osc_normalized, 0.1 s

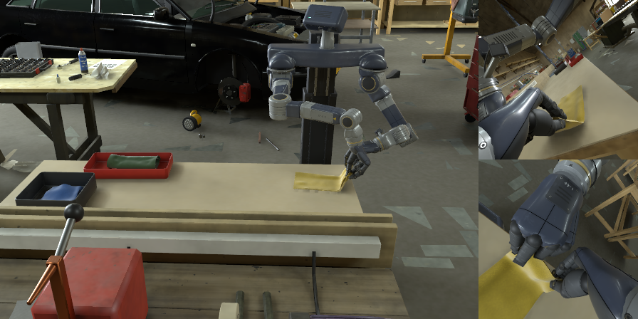R 535 60 889, 7 -40 -91, 2 91 -40, 0, tips 16 37 125, 26 47 125, 5 46 125, -10 43 56, -22 42 51. L 440 67 888, 12 -47 -87, -14 86 -49, 0, tips 14 -39 126, 24 -49 125, 7 -52 126, -11 -42 56, -22 -42 51. Base. Camera 2216 -307 1744, -90 -4 -43, -4 100 -1

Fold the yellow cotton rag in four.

[-0.003, -0.033, 0.025, 0.069, 0.000, 0.008, 1.00, 0.000, 0.000, 0.000, 0.000, 0.000, 0.000, 0.000, 0.000, 0.000, 0.000, 0.000, 0.000, 0.000, 0.000, 0.000, -0.006, -0.027, 0.023, 0.062, -0.003, 0.004, 1.00, 0.000, 0.000, 0.000, 0.000, 0.000, 0.000, 0.000, 0.000, 0.000, 0.000, 0.000, 0.000, 0.000, 0.000, 0.000, 0.000, 0.000, 0.000]
